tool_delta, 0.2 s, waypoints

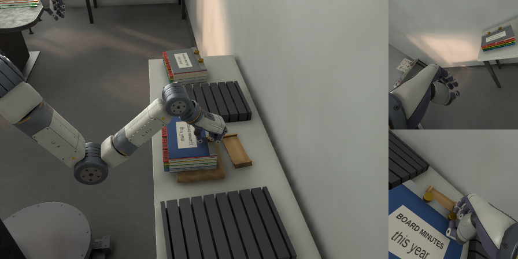R 56 722 777, 3 100 1, 97 -3 22, 8, tips 17 30 106, 19 63 107, 7 44 65, -9 41 58, -21 40 52. L -546 535 1319, 11 99 13, -67 17 -73, 10, tips 15 -35 124, 21 -59 126, 4 -60 125, -12 -60 121, -28 -62 109. Base. Camera 818, 0 65 76, 100 0 0

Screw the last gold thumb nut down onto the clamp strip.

R500499500500497557492t501510496i501489495m500501498r499500499l500501500 L500500500500500500501t500500500i500500500m500500500r500500500l500500500
